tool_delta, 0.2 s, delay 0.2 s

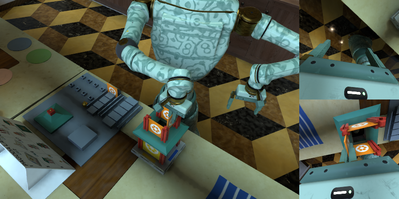R 122 729 557, 1 100 0, -80 1 60, 3. L 451 791 675, -1 100 1, -97 -1 23, 110. Base. Camera 1009, 3 74 67, 100 -5 0

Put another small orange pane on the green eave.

R501501550500500500497
